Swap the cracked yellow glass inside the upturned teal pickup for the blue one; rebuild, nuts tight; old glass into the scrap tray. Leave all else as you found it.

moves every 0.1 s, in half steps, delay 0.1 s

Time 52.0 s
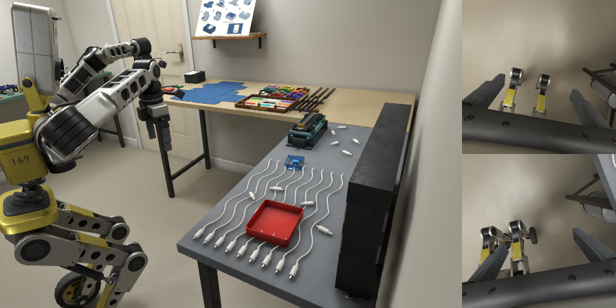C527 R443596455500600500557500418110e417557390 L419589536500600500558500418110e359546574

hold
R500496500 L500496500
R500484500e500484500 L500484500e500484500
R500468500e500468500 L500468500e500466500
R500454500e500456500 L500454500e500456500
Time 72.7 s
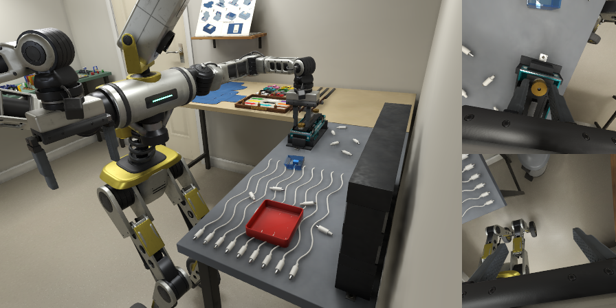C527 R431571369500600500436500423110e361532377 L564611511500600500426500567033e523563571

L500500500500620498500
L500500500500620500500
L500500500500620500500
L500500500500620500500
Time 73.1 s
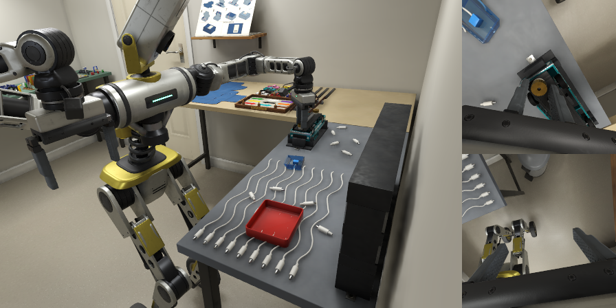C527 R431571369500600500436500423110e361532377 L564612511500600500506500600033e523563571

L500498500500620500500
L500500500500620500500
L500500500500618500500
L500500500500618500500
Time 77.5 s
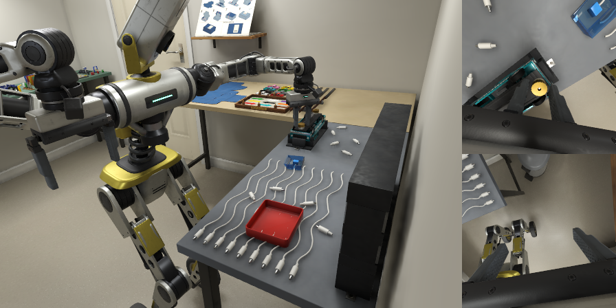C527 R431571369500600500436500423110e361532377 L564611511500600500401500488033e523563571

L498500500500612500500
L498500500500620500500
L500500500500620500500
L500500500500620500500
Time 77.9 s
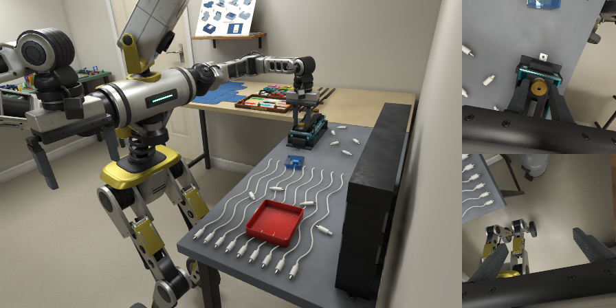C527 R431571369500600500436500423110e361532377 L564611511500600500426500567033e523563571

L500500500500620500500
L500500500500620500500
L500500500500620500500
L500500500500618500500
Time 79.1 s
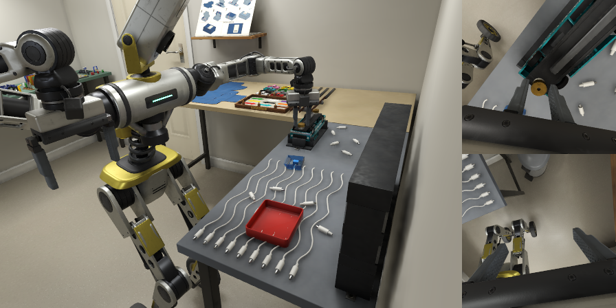C527 R431571369500600500436500423110e361532377 L564611511500600500596500473033e523563571

L500500500500620500500
L500500500500618500500
L500500500500618500500
L500500500500620500500
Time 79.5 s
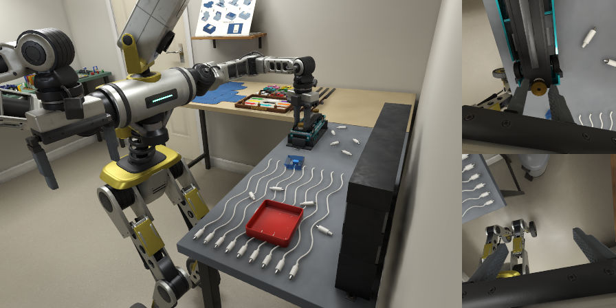C527 R431571369500600500436500423110e361532377 L564611511500600500540500409033e523563571

L500500500500620500500
L500500500500620500500
L500500500500620500500
L500500500500612500500
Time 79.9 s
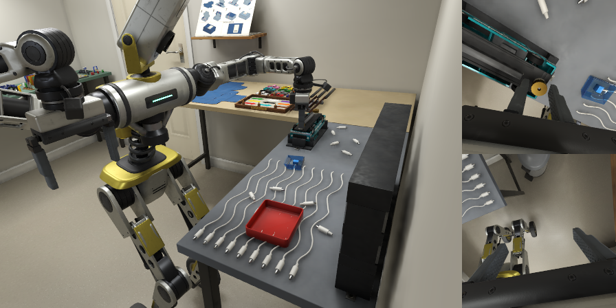C527 R431571369500600500436500423110e361532377 L564611511500600500454500411033e523563571

L500500500500570500500
L500500500500526500500
hold
hold
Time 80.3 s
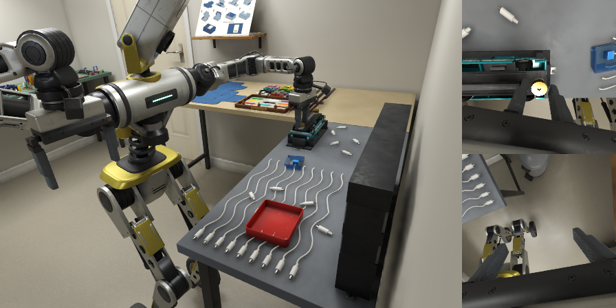C527 R431571369500600500436500423110e361532377 L564611511500600499428500430033e523563571

L500500500500450500486
L500500500500400500500
L500500500500382500500
L500500500500380500500
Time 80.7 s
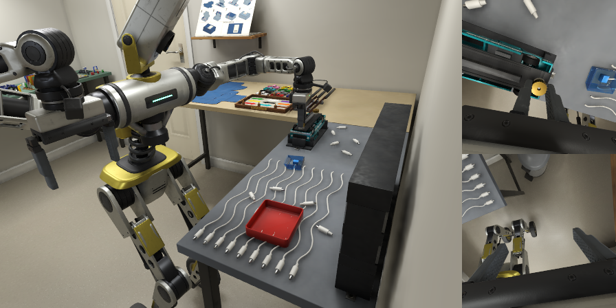C527 R431571369500600500436500423110e361532377 L564611511500600500478500402023e523563571

L500500500500380500500
L500500500500380500500
L500500500500380500500
L500500500500380500500
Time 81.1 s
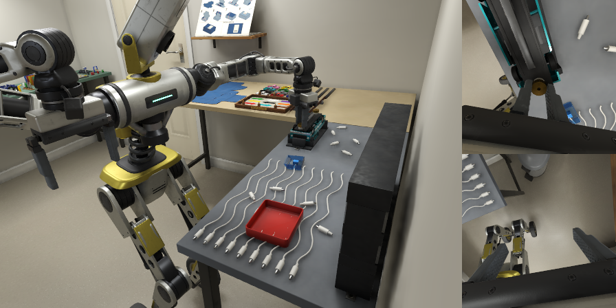C527 R431571369500600500436500423110e361532377 L564611511500600500563500422023e523563571

L500500500498380500500
L500500500498380500500
L500500500500380500500
L500500500500380500500
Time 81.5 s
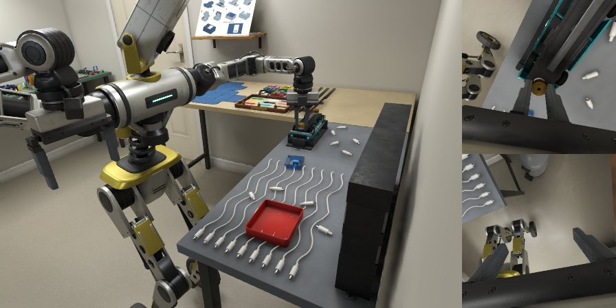C527 R431571369500600500436500423110e361532377 L564611511500600500600500500023e523563571

L500500500500380500500
L500500500500380500500
L500500500500380500500
L500500500498380500500
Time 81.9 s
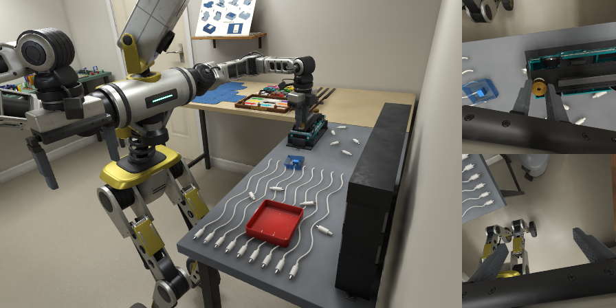C527 R431571369500600500436500423110e361532377 L564611511500600500563500578023e523563571

L500500500498380500500
L500500500500380500500
L500500500500380500500
L500500500500382500500
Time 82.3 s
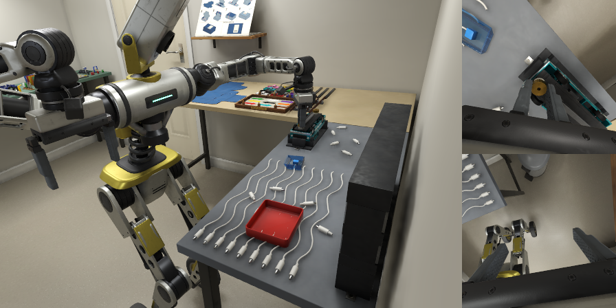C527 R431571369500600500436500423110e361532377 L564611511500600500479500598023e523563571

L500500500500382500500
L500500500500380500500
L500500500498380500500
L500500500498380500500
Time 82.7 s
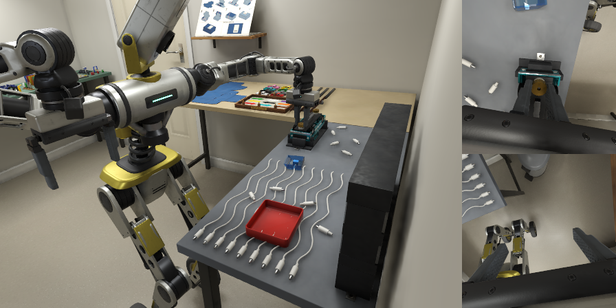C527 R431571369500600500436500423110e361532377 L564611511500600500411500546023e523563571

L500500500500380500500
L500500500500396500510
L500500500500478500500
L500500500500568500500
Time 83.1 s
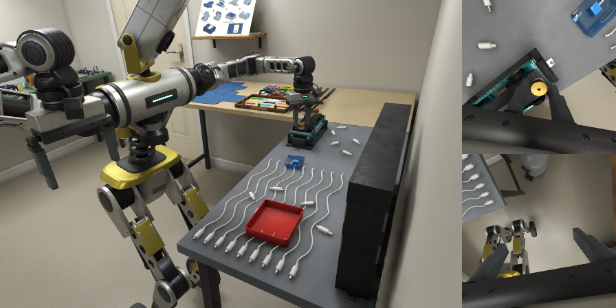C527 R431571369500600500436500423110e361532377 L564611511500600500401500488033e523563571

L502500500500612500500
L502500500500620500500
L500500500500620500500
L500500500500620500500
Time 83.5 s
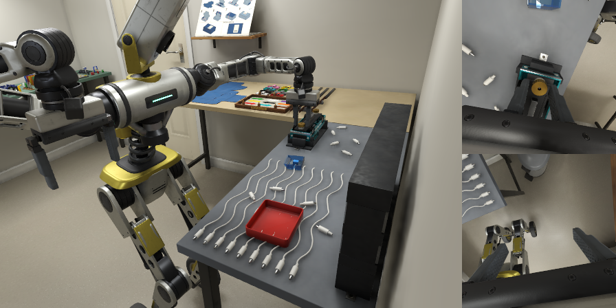C527 R431571369500600500436500423110e361532377 L564611511500600500426500567033e523563571

L500500500500620500500
L500500500500620500500
L500500500500618500500
L500500500500618500500
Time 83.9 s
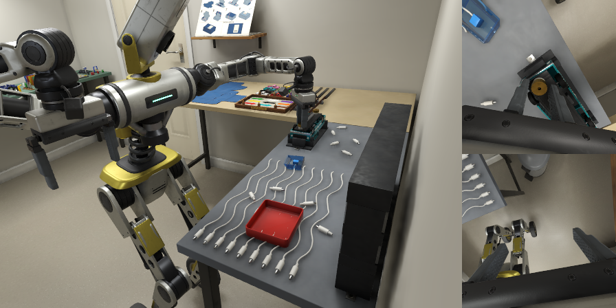C527 R431571369500600500436500423110e361532377 L564611511500600500505500600033e523563571

L500500500500620498500
L500500500500620498500
L500500500500620500500
L500500500500620500500
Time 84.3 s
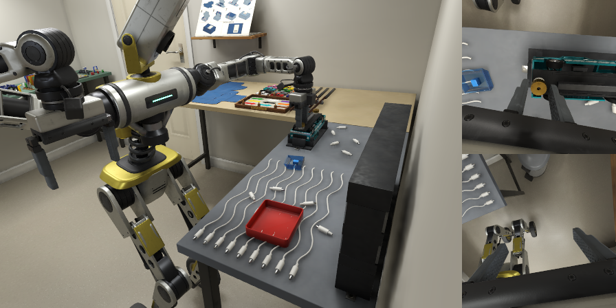C527 R431571369500600500436500423110e361532377 L564611511500600500581500558033e523563571

L500500500500620500500
L500500500500620500500
L500500500500620500500
L500500500500620500500
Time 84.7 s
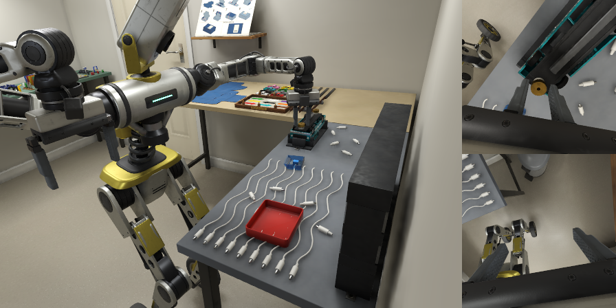C527 R431571369500600500436500423110e361532377 L564611511500600500596500473033e523563571

L500500500500618500500
L500500500500618500500
L500500500500620498500
L500500500500620498500
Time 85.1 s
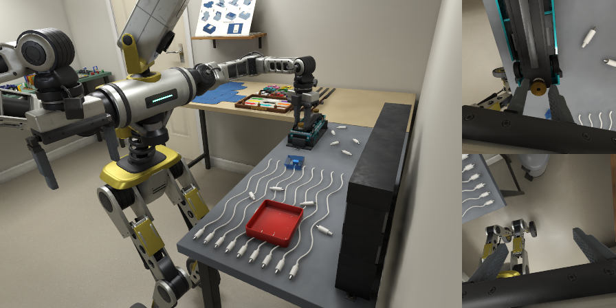C527 R431571369500600500436500423110e361532377 L564611511500600500540499408033e523563571

L500500500502620500500
L500500500502620500500
L500500500500620500500
L500500500500604500486
